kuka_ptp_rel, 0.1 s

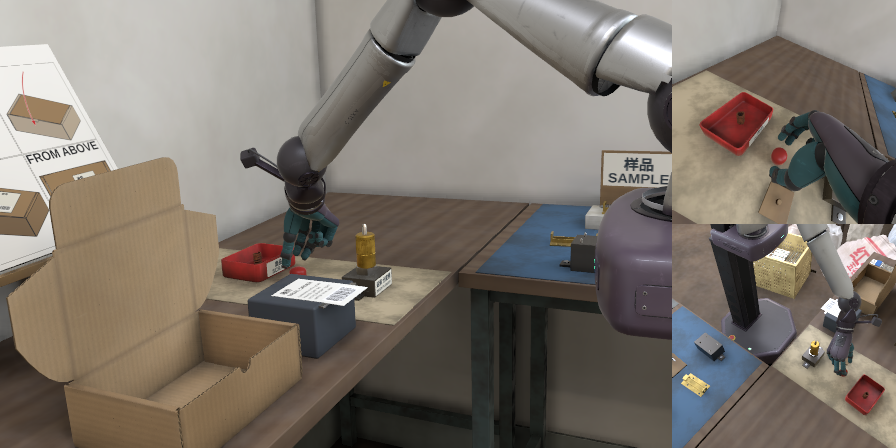R joints 21 65 7 70 107 -36 -45, 688 -276 52, 34 0 -94, 1 -100 0, 42, tips 15 18 124, 24 75 125, 6 76 125, -10 40 66, -22 39 59. Torso joints 674. Base. Camera 93 828 431, 41 -88 -25, -91 -41 -6

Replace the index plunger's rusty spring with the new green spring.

GRIP(42.4)
